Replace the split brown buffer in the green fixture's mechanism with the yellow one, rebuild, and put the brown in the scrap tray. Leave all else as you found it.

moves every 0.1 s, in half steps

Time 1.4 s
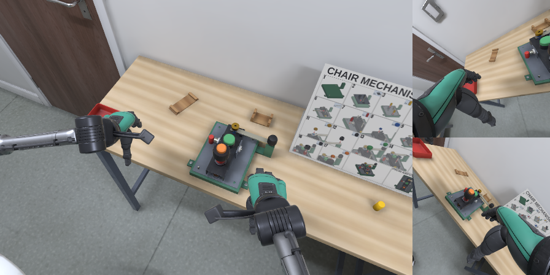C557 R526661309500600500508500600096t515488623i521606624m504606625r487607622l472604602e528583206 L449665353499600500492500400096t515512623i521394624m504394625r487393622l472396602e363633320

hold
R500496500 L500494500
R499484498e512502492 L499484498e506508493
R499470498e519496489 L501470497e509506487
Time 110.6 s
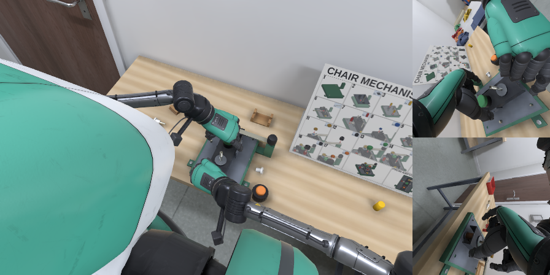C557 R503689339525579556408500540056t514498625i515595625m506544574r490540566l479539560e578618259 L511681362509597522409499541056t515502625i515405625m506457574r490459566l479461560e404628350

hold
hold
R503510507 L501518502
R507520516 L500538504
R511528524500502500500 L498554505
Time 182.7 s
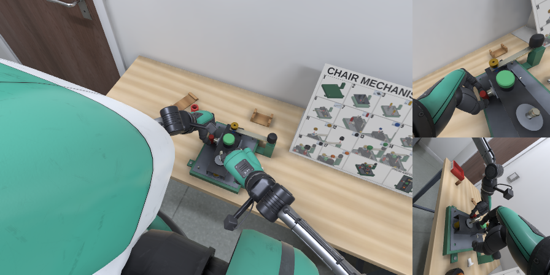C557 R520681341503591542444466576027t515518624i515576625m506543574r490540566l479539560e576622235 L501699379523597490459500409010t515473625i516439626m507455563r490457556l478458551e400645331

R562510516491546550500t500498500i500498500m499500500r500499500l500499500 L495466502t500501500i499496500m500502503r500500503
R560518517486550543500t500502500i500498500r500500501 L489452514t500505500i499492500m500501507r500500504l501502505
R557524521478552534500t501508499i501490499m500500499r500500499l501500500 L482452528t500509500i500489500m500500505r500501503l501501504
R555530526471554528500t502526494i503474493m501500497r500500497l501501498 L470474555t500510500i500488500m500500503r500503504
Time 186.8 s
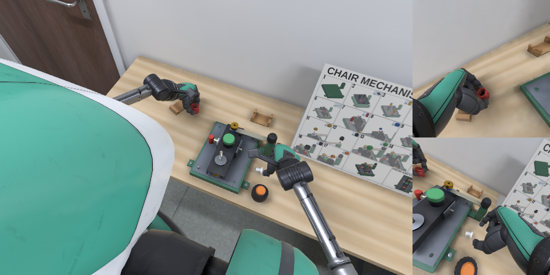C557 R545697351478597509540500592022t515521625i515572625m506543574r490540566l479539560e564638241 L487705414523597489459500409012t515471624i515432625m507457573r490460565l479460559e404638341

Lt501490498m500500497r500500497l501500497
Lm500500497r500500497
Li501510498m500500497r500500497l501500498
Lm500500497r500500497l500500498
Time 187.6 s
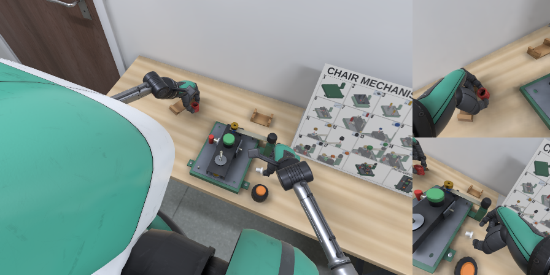C557 R545697351478597509540500592022t515521625i515572625m506543574r490540566l479539560e564638241 L487701414523597490459500409011t515471624i516432625m507457566r491460559l479460553e403637342

L507426482e471484509
L512416468m500499498r499499499l500499498
L516412453
L522416440
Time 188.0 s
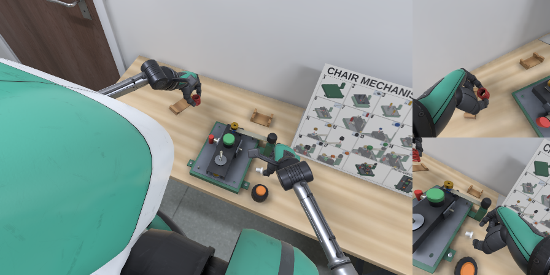C557 R545697351478597509540500592022t515521625i515572625m506543574r490540566l479539560e564638241 L489685407523597490460500409012t515471624i516432625m507456563r490459557l478459551e397635343

L526424430m500499500r500498499
L530442419
L534460408
L535480401
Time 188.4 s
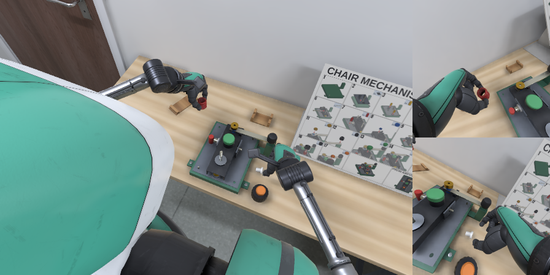C557 R545697351478597509540500592022t515521625i515572625m506543574r490540566l479539560e564638241 L495672391523597490460500408012t515471624i516432625m507455563r490457556l478458551e395636341

L536492399
L538498398
L538498398e521522482
L536500403
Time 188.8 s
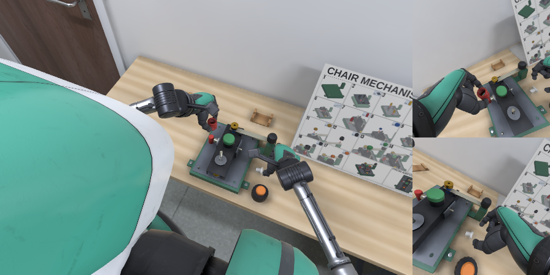C557 R545697351478597509540500592022t515521625i515572625m506543574r490540566l479539560e564638241 L503671370523597490460500408012t515471624i516432625m507455563r490457556l478458551e398641337

L533502411
L525506432t503490497
L514510457
L506510480
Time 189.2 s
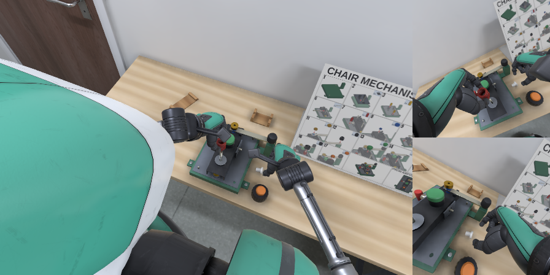C557 R545697351478597509540500592022t515521625i515572625m506543574r490540566l479539560e564638241 L508672356523597490460500409012t516471624i516432625m507455563r490457556l478458551e403645333

hold
Lt500491498
hold
hold
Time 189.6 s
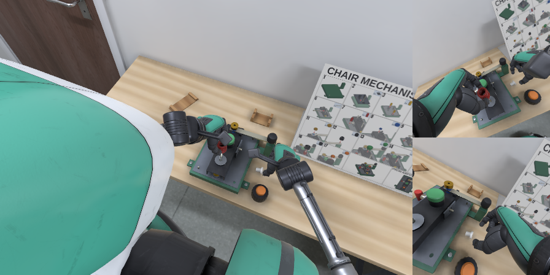C557 R545697351478597509540500592022t515521625i515572625m506543574r490540566l479539560e564638241 L508673355523597490459500409012t516471624i516432625m507455563r490457556l478458551e403645332

L498502501
L497506503
L497510503
L499510503
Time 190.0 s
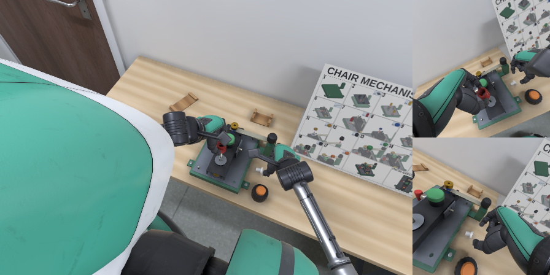C557 R545697351478597509540500592022t515521625i515572625m506543574r490540566l479539560e564638241 L508674355523597490459500409013t516471624i516433625m507455563r490457556l478458551e403645332

L500510500
L500510500
L500508500
hold
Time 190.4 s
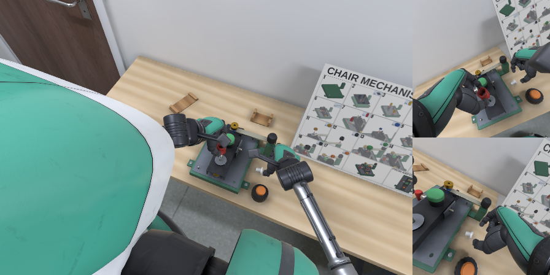C557 R545697351478597509540500592022t515521625i515572625m506543574r490540566l479539560e564638241 L508676355523597490459500409013t516471624i516433625m507455563r490457556l478458551e402645332

hold
hold
L499510498
L499520498
L500528500
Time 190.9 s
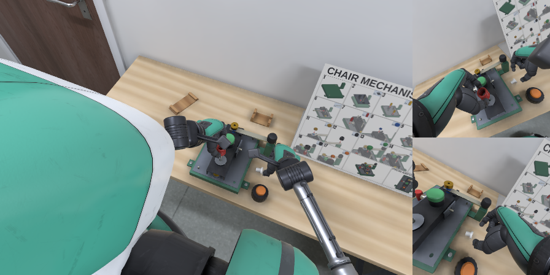C557 R545697351478597509540500592022t515521625i515572625m506543574r490540566l479539560e564638241 L508678355523597490459500409013t516471624i516433625m507455563r490457556l478458551e402646331

L500530500
L500530500
L500526500
L500514500
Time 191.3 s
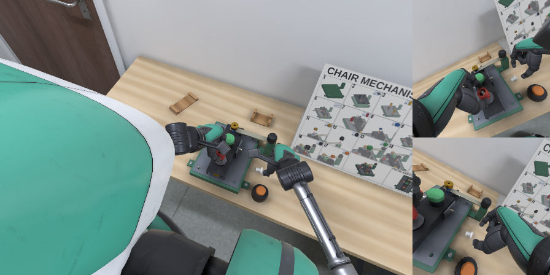C557 R545697351478597509540500592022t515521625i515572625m506543574r490540566l479539560e564638241 L508685355523597490459500409013t516471624i516433625m507455563r490457556l478458551e401647329

hold
hold
L500500500
L500504500
L499506498
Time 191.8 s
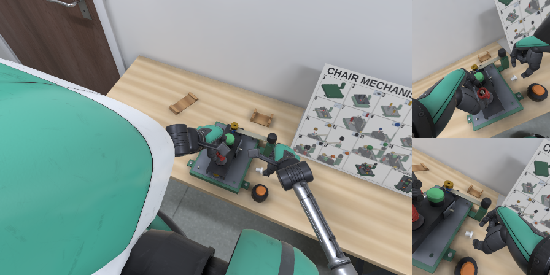C557 R545697351478597509540500592022t515521625i515572625m506543574r490540566l479539560e564638241 L508686355523597490459500409013t516471624i516433625m507455563r490457556l478458551e401647329

L499508498
L500508500e497496503
L500508500
L501508502
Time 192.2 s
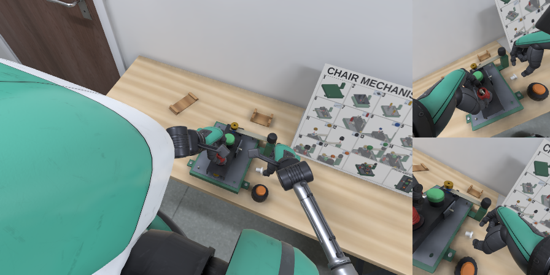C557 R545697351478597510540500592022t515521625i515572625m506543574r490540566l479539560e564637241 L508687355523597490459500409013t516471624i516433625m507455563r490457556l478458551e401646329

hold
hold
hold
R498510501500498500500 Lt500495499i500505499
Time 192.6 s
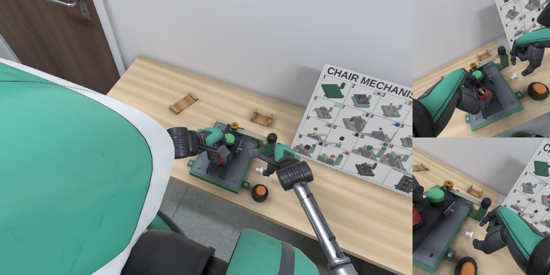C557 R545697351478597509540500592022t515521625i515572625m506543574r490540566l479539560e564638241 L508688355523597490459500409013t516472624i516433625m507455563r490457556l478458551e401647329

R495522502500494500500 Lt499500500i500501500
R493534503500490500500 Lt500501500i500499500
R491538504500488500500 Lt500502500i500498500
R493534503500492500500 Li500498500
